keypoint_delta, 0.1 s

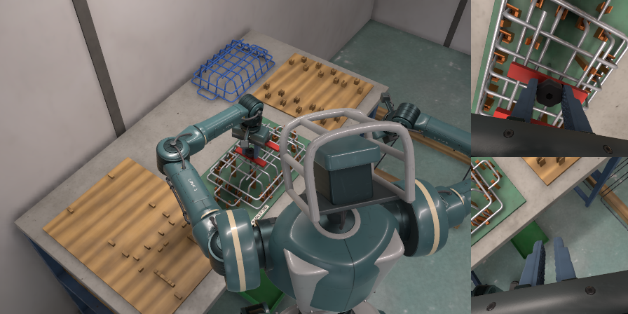R 402 1105 1006, -22 87 45, 90 0 43, 14. L 18 1164 996, 0 100 0, -89 0 45, 32. Base. Camera 1290, -2 77 64, 100 3 0

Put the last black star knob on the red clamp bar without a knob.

R500500500 L500502501534500492465500507
